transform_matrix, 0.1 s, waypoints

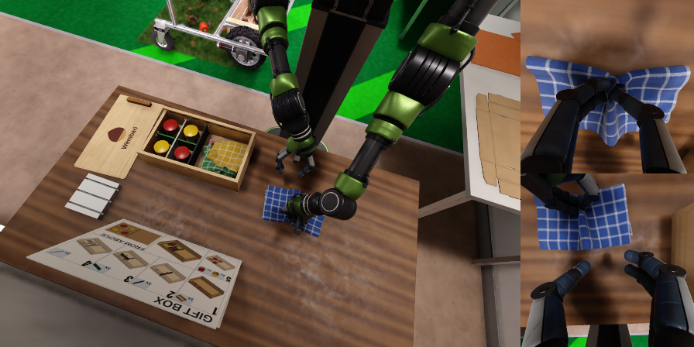R 408 -2 103, 34 0 -94, 7 -100 2, 48, tips 0 -33 145, 12 32 146, -12 32 147. L 529 61 17, 0 -1 -100, 1 -100 1, 0, tips 0 10 145, 12 -4 146, -12 -5 146. Base. Camera 779 -32 813, -41 -8 -91, -34 94 7
right matrix: 0.937 0.071 0.341 0.408 0.074 -0.997 0.003 -0.002 0.341 0.022 -0.940 0.103; gripper: 0.048; thumb: 0.000 -0.033 0.145; index: 0.012 0.032 0.146; middle: -0.012 0.032 0.147
left matrix: 1.000 0.014 0.003 0.529 0.014 -1.000 -0.010 0.061 0.003 0.010 -1.000 0.017; gripper: 0.000; thumb: 0.000 0.010 0.145; index: 0.012 -0.004 0.146; middle: -0.012 -0.005 0.146
base: 0.000 0.000 0.000

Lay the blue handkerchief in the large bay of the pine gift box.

right matrix: 0.937 0.071 0.341 0.409 0.075 -0.997 0.003 0.005 0.340 0.022 -0.940 0.105; gripper: 0.047
left matrix: 1.000 -0.002 -0.004 0.526 -0.002 -1.000 -0.006 0.062 -0.004 0.006 -1.000 0.023; gripper: 0.001; thumb: 0.000 -0.014 0.132; index: 0.012 0.013 0.137; middle: -0.012 0.011 0.137
